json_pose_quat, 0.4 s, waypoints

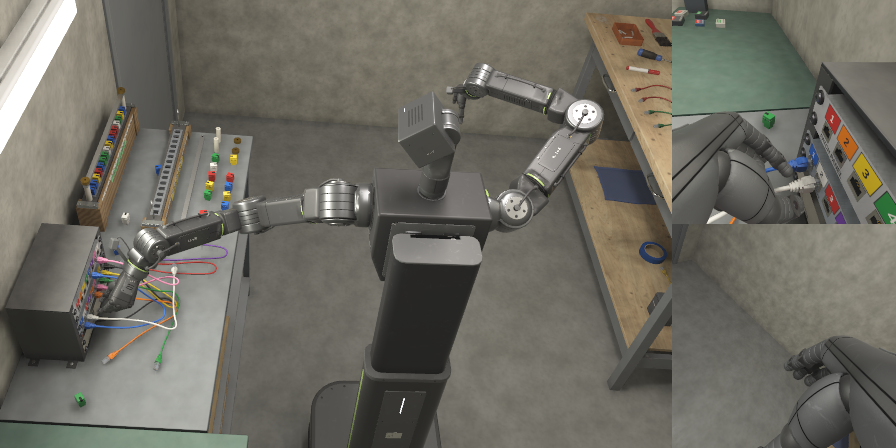R 545 -160 353, 0 0 -100, 100 0 0, 81, tips 13 -10 103, 18 89 104, 3 90 105, -11 90 102, -24 88 86. L -54 791 139, 6 69 -72, 99 6 15, 9, tips 9 -24 104, 13 -54 105, 6 -38 54, -9 -36 48, -18 -35 44. Base. Camera -1159 343 1588, 70 -7 -71, -2 -100 8
{"right": {"position": [0.545, -0.160, 0.353], "rotation": [0.000, -0.708, -0.707, 0.001], "gripper": 0.081, "thumb": [0.013, -0.010, 0.103], "index": [0.018, 0.089, 0.104], "middle": [0.003, 0.090, 0.105], "ring": [-0.011, 0.090, 0.102], "little": [-0.024, 0.088, 0.086]}, "left": {"position": [-0.054, 0.791, 0.139], "rotation": [0.223, -0.614, -0.694, -0.302], "gripper": 0.009, "thumb": [0.009, -0.024, 0.104], "index": [0.013, -0.054, 0.105], "middle": [0.006, -0.038, 0.054], "ring": [-0.009, -0.036, 0.048], "little": [-0.018, -0.035, 0.044]}, "base": [0.000, 0.000, 0.000]}

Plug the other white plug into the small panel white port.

{"right": {"position": [0.545, -0.159, 0.353], "rotation": [0.000, -0.708, -0.707, 0.002]}, "left": {"position": [-0.003, 0.752, 0.186], "rotation": [0.204, -0.752, -0.543, -0.313], "gripper": 0.011, "thumb": [0.012, -0.023, 0.104], "index": [0.012, -0.056, 0.105], "middle": [0.006, -0.037, 0.061], "ring": [-0.009, -0.035, 0.054], "little": [-0.018, -0.033, 0.049]}}
